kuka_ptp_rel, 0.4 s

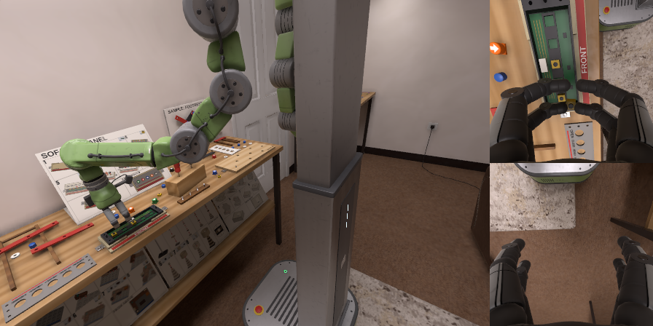R joints 101 -19 15 69 160 77 56, 67 -424 690, -1 0 -100, 100 -1 -1, 126, tips 18 -74 147, 18 74 147, -18 74 147, -18 -74 147. L joints 41 -5 40 62 142 125 89, 433 442 884, -1 -12 -99, -99 13 0, 6, tips 18 13 130, 18 -9 129, -18 -13 130, -18 12 130. Torso joints 841. Base. Camera -275 609 1330, 60 -68 -43, -78 -62 -9

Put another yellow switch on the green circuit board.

R: PTP_REL {A1 0.13, A2 -0.02, A3 0.01, A4 0.02, A5 0.04, A6 0.01, A7 -0.06}
L: PTP_REL {A1 -3.27, A2 1.17, A3 -3.47, A4 0.91, A5 2.46, A6 -3.58, A7 11.59}
L: GRIP(5.8)
